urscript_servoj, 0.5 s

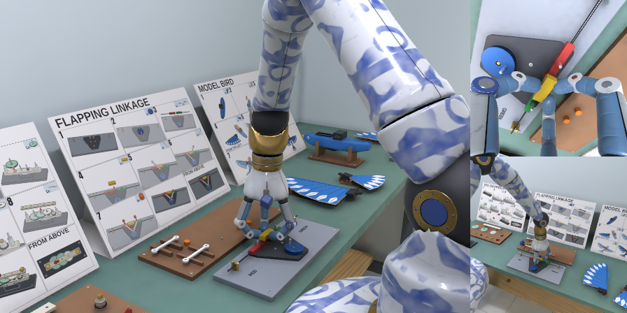R joints -1 37 -19 112 22 34 -51, 478 -100 29, 0 2 -100, 95 31 1, 17, tips 0 -19 132, 13 8 132, -13 7 132. Torso joints 522. Base. Camera -156 478 485, 74 -59 -32, -62 -79 1
servoj([-0.0253, 0.6513, -0.3329, 1.9529, 0.3873, 0.6018, -0.8870])
rq_move(225)
set_thumb([0.000, -0.019, 0.132])
set_index([0.013, 0.008, 0.132])
set_middle([-0.013, 0.007, 0.132])
set_torso([0.522])
set_base([0.000, 0.000, 0.0000])

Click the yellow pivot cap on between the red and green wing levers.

servoj([-0.0183, 0.6692, -0.3233, 1.9504, 0.3943, 0.5865, -0.8920])
rq_move(255)
set_thumb([0.000, -0.005, 0.124])
set_index([-0.001, -0.003, 0.120])
set_middle([0.001, -0.003, 0.121])
